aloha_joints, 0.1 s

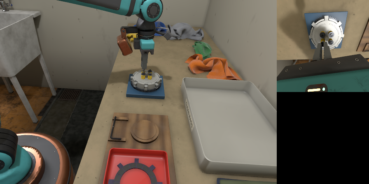R joints -2 4 101 0 75 -165, 693 18 107, 0 0 -100, -23 -97 0, 8. Camera 421 -573 460, 31 73 -61, 93 -37 4
[-0.028, 0.072, 1.757, 0.003, 1.309, -2.881, 0.07]

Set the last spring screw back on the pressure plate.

[-0.029, 0.071, 1.760, 0.001, 1.306, -2.887, 0.00]
